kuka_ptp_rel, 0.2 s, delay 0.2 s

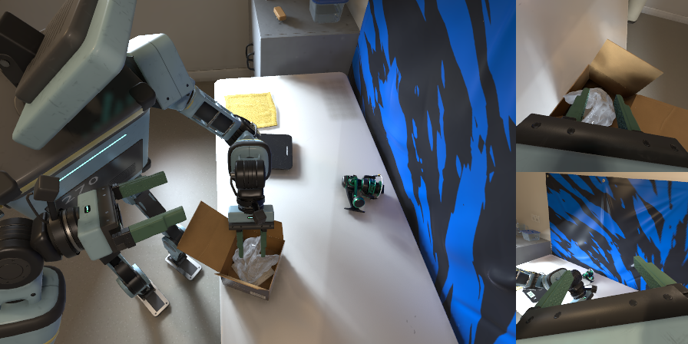R joints 82 18 -26 134 -118 68 -4, 417 11 514, 38 92 -7, 86 -33 40, 110. L joints 48 32 -27 125 -132 85 -1, 479 134 149, 41 -47 -78, -75 -66 0, 45. Torso joints 423. Camera 690 -99 930, -37 45 -81, 77 64 0

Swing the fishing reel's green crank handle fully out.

L: PTP_REL {A1 4.80, A2 -0.53, A3 -0.20, A4 0.90, A5 2.36, A6 5.98, A7 2.85}
